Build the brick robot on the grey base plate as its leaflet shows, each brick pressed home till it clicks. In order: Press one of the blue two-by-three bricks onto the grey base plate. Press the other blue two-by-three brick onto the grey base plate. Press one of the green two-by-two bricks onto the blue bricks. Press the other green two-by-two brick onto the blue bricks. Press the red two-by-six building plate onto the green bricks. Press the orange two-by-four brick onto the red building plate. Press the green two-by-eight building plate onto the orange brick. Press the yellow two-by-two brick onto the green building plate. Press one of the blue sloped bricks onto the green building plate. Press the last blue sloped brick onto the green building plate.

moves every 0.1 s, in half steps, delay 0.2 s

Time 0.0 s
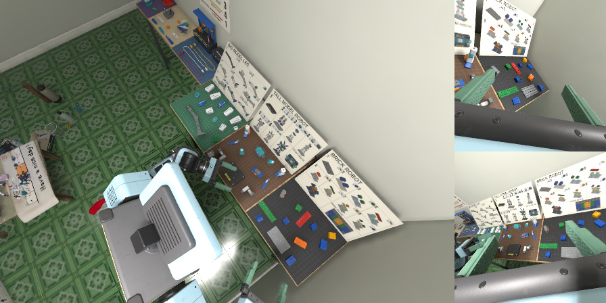C569 R524692220546539580577526442110e451682117 L496732307591525468481458411110e414784349

hold
B500501500
B501505502
B503511503
B504517505
B505521506
B505525507
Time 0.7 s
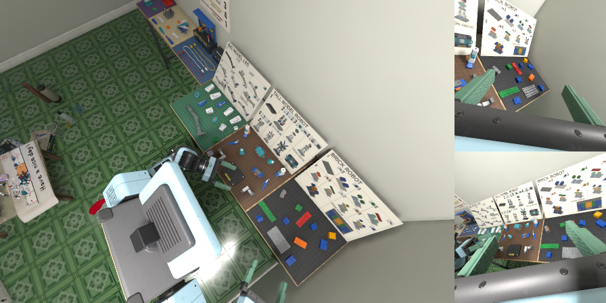C569 R524693223546539580578526443110e451682121 L494732310591525468481458411110e412784354

B506529508
B507532510
B508534511
B508536511
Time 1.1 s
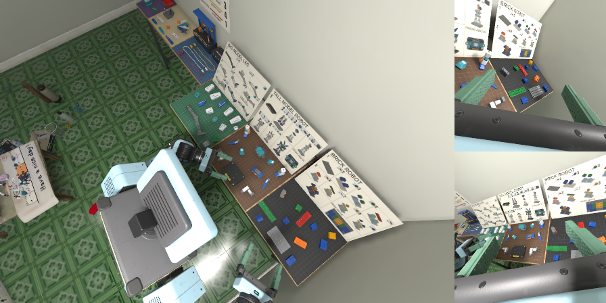C569 R520692237544539581579526445110e450682134 L489732323592525471483458411110e405784366

B508537511
B508537511
B508536510
B508534510
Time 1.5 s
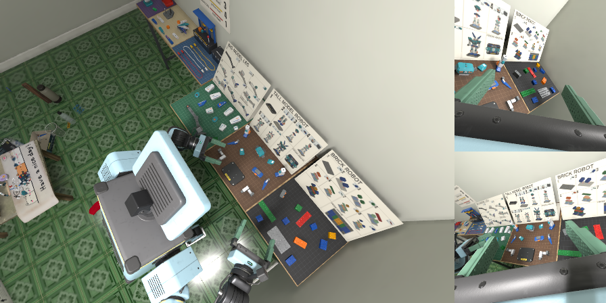C569 R515692257541539582581526447110e448682152 L481732342593525474486458410110e396784381

B507531509
B506528508
B505524507
B505520506
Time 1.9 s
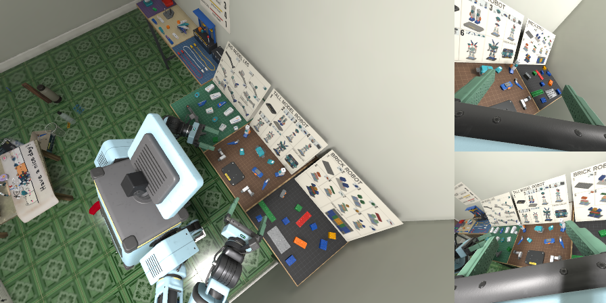C569 R510692275539539583582526449110e446682167 L474732359594525476489458410110e387784395

B504515505
B502510503
hold
hold
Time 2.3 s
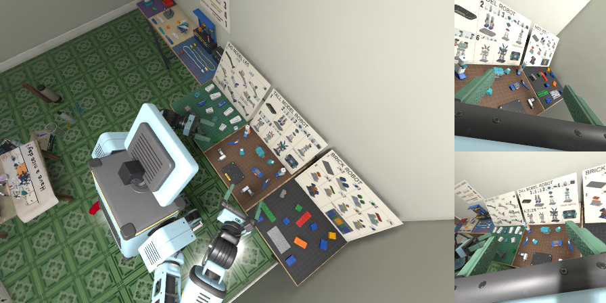C569 R507692284537539584583526451110e445682173 L469732367594525478490458410110e384784401

hold
hold
hold
hold
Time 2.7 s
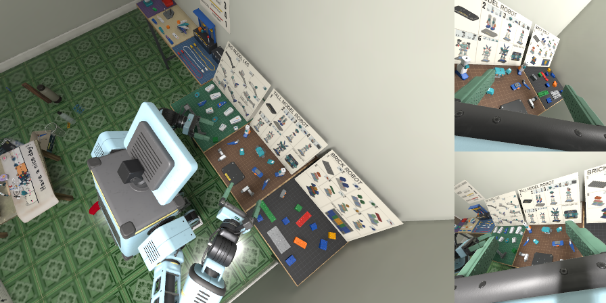C569 R507693284537539584583526451110e445682174 L469732368594525478490458410110e383784401

hold
hold
R500504500 L500504500
R501518502e506518501 L501518502e499516503
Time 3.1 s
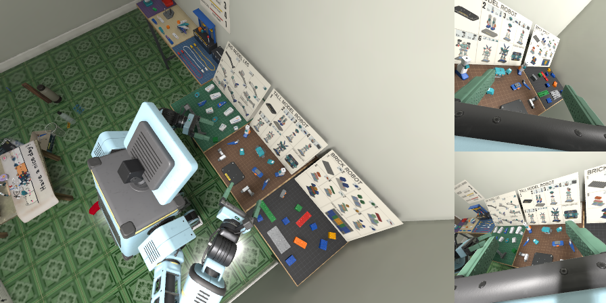C569 R507692285537539584583526451110e445682174 L469732368594525478490458410110e383784402

R504536502498500501500e510540501 L501536502498500501500e500532504
R503546501e511552498 L500548500e503544505
R500546500e505554497 L500546500e502546503
R497542499e504552495 L499542498502500499500e505542504
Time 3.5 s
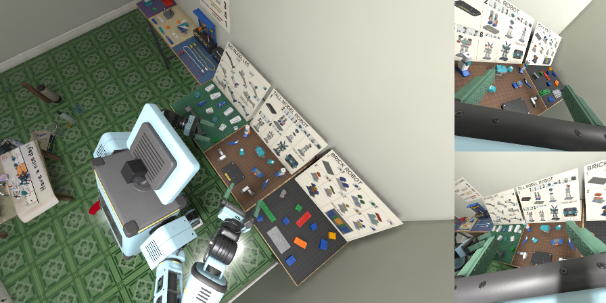C569 R507699285537540584583527451110e447689174 L469740368594526478491457410110e382791402

R499530498502500499500e502546496 L499528498e509532506
R499514498e502530496 Le508516505
R497502499e501510497
hold
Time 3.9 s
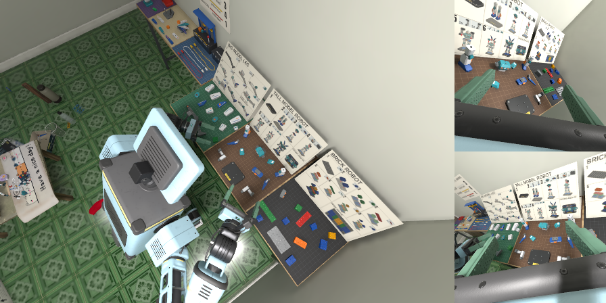C569 R507706285537539584583527451110e448698174 L469746368594526478490458410110e384798403

L500504500500500500500
hold
R502502499500500500460
R510514489500500500460 L500500500
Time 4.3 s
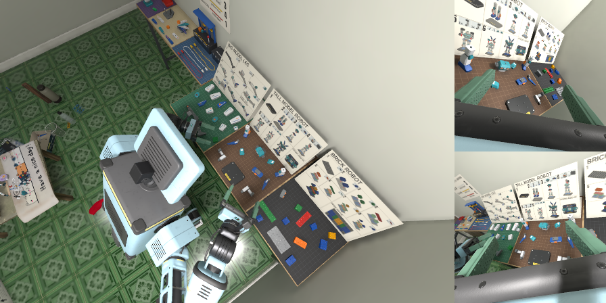C569 R507706285537539584583526451110e447698173 L469746368594525478490458410110e384798403

R519528478499502498460
R533548462497504499460
R546564449494506499470
R552574443492508498500
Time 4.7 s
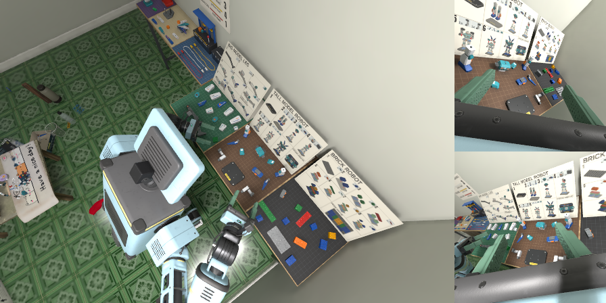C569 R511712280539540583582526449064e448703171 L469746368594525478490458410110e384798403

R552574441492510498500
R554574439492512498500
R554576439489512498500
R554576439489512498500 L500500500
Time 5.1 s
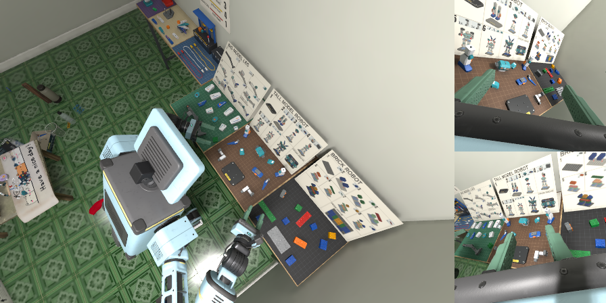C569 R522728267545543578579522443049e447710167 L469746368594525478490458410110e384798403

R554574439489512498500
R552576441489512498500
R552574441489512498500
R553576438487512499500
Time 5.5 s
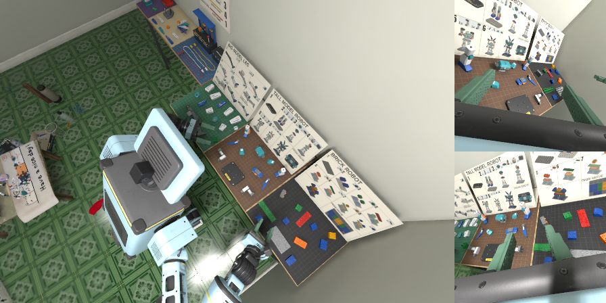C569 R533742256551548572575516436049e447712166 L469746368594525478490458410110e384798403

R553576438488514500500
R554574439488514500500
R552574441490512499500
R553576438490510499500
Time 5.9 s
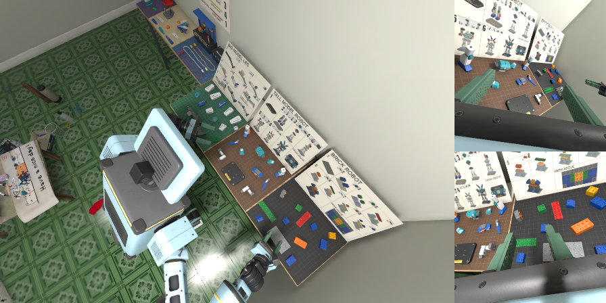C569 R546761241558554561568509427049e451714166 L469746368594525478490458410110e384798403

R553574438490510499500
R551574439490510499500
R552574441491510501500
R551570442493508500500
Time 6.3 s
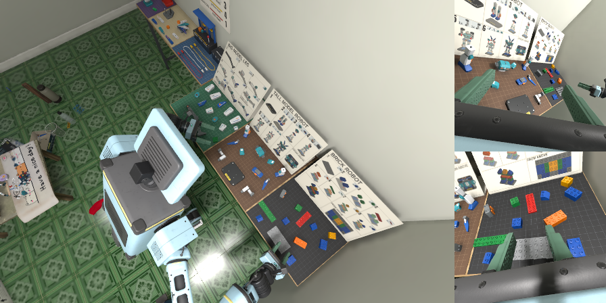C569 R557777228562557553563503422049e458720166 L469746368594525478490458410110e384798403

R545566448494506502500
R535554459496504500500
R524536471
R514518484
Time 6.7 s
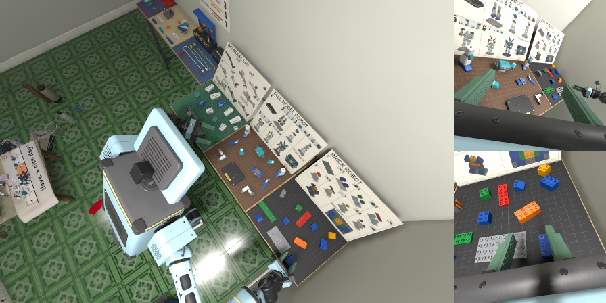C569 R567791217564560548559500420049e464730166 L469746368594525478490458410110e384798403

hold
hold
R500500500
hold
hold
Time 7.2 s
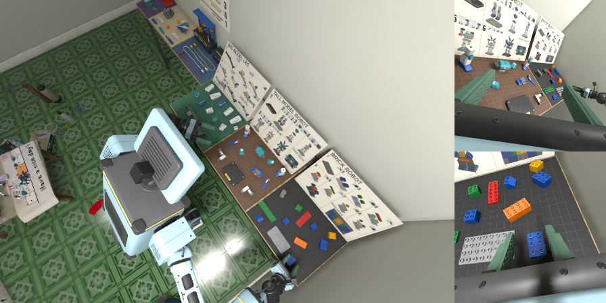C569 R568793215564560547559500419049e465732166 L469746368594525478490458410110e384798403

R502514499
R507534496
R508544497
R507544500
R504534502
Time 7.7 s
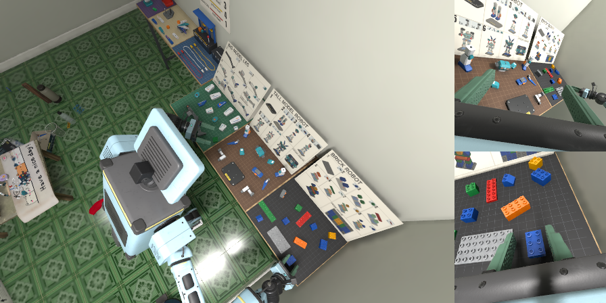C569 R569798214564560547559500419049e467735167 L469746368594525478490458410110e384798403

R503520501
R500508500
hold
hold
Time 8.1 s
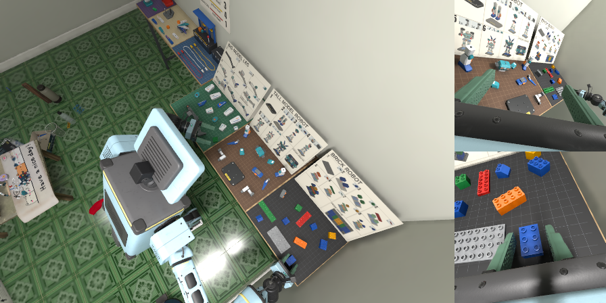C569 R570804215565560547559500419049e469738167 L469746368594525478490458410110e384798403

R500500500500502500460
R500500500500502500460
R500500500498500501460
R500498500500500500490
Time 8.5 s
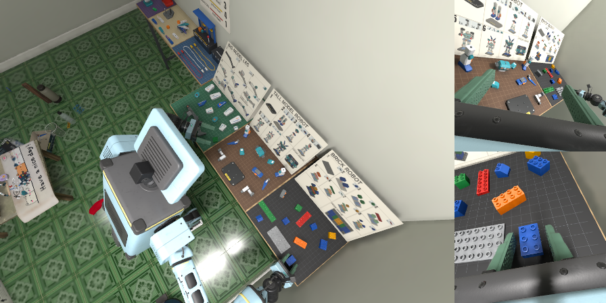C569 R570805215565560547558500419036e469737167 L469746368594525478490458410110e384798403

R500498500500500500490
R510486501500500500490
R522470505
R535458530
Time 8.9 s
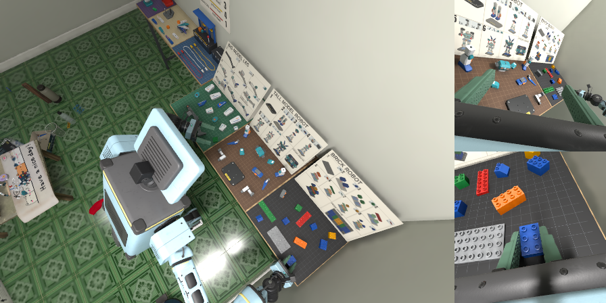C569 R570804215565560547559500419030e469737167 L469746368594525478490458410110e384798403

R544454557500502500500e537494521
R527466573500504500500e533500519
R499482572e520492513
R479490568500504500500e510484508
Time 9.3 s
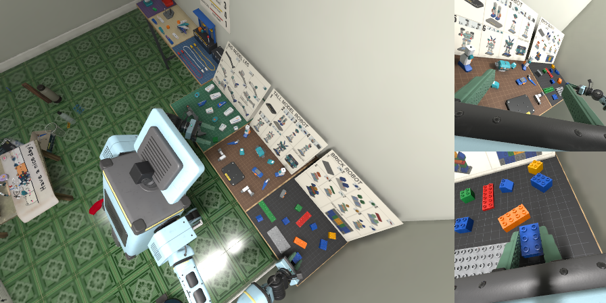C569 R577796221565560547558500419030e474735170 L469746368594525478490458410110e384798403

R462500560
R449504549
R440508543502502499500e480504487
R427514537502504499500e476512485
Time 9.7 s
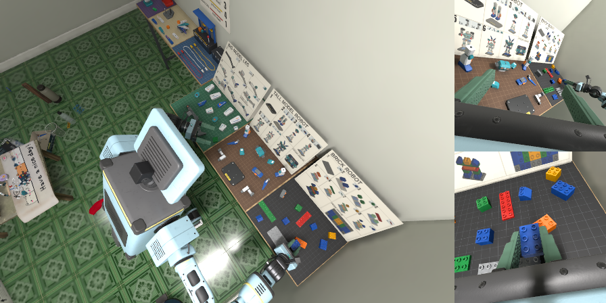C569 R572794237566561545556500417030e476732172 L469746368594525478490458410110e384798403

R418518531e469508482
R429518519500502500500e474502486
R450514511
R474508504
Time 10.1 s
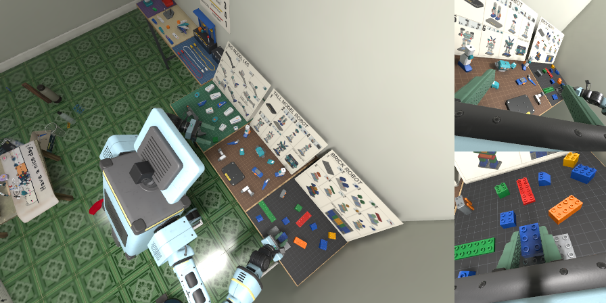C569 R556797244567560544555500416030e470734168 L469746368594525478490458410110e384798403

hold
R498500501
R500500500
hold
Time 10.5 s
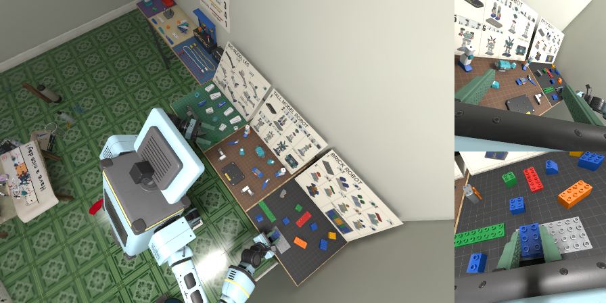C569 R551798245567560543554500416030e469734168 L469746368594525478490458410110e384798403

R500510500
R501520502
R501520502
R500514500498500501500
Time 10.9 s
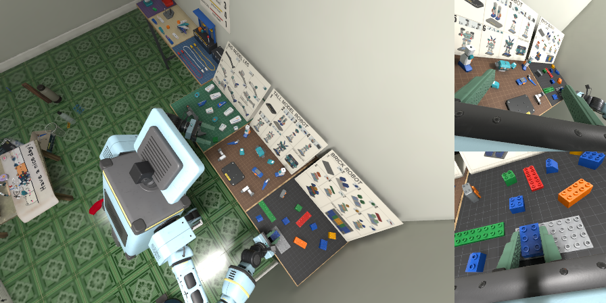C569 R551801245567560543554500416030e470735168 L469746368594525478490458410110e384798403

R499514498
R499520498498500504500
R499530498497502507500
R499538498496502509500
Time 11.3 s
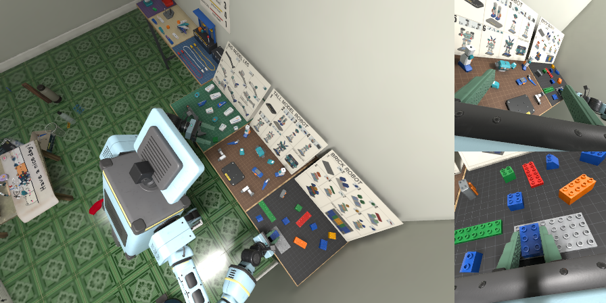C569 R551802246567560543555499416030e471736168 L468746368594525478490458410110e384798403

R498534497
hold
hold
R499520498498500504500
R500506500498500501500
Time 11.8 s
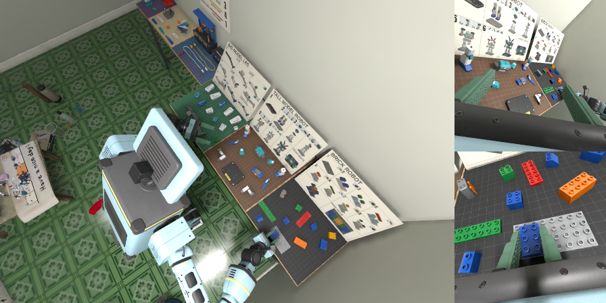C569 R551803246567560543554500416030e471736168 L468746368594525478490458410110e383798403

R500502500500500500500
R500502500500500500514
R500502500500500500512
hold
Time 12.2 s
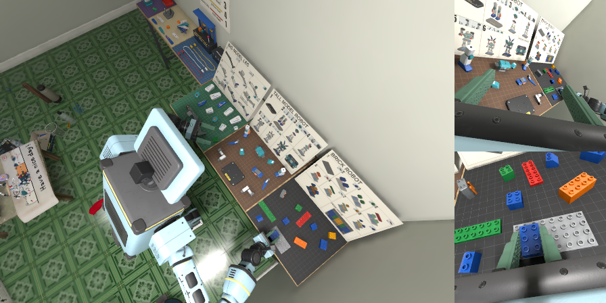C569 R551803246567560543554500416034e471736168 L469746368594525478490458410110e384798403

hold
R500496500
R500478500
R506460498500502500500
R536456493498512501500
